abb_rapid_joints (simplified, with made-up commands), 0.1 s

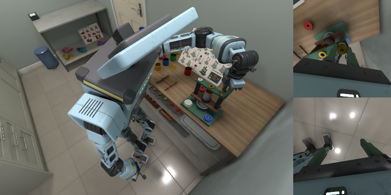R joints 19 23 -73 40 25 -20 52, 118 -300 393, 0 0 -100, -2 -100 0, 110. L joints 114 33 -83 89 -84 101 82, 519 172 1111, 0 0 -100, 42 -91 0, 31. Torso joints 475. Base. Camera 354 -405 1716, -29 53 -80, 92 39 -8
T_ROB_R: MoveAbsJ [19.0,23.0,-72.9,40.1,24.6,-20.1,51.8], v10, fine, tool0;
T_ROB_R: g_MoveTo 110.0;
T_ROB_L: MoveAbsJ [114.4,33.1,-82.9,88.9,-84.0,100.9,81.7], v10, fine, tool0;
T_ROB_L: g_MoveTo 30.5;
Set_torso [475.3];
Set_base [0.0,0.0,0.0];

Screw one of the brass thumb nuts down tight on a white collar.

T_ROB_R: MoveAbsJ [19.0,23.0,-72.9,40.2,24.5,-20.2,51.9], v10, fine, tool0;
T_ROB_L: MoveAbsJ [114.4,33.2,-83.1,89.1,-83.8,100.7,55.3], v10, fine, tool0;
T_ROB_L: g_MoveTo 0.2;
Set_base [-0.2,0.1,0.0];
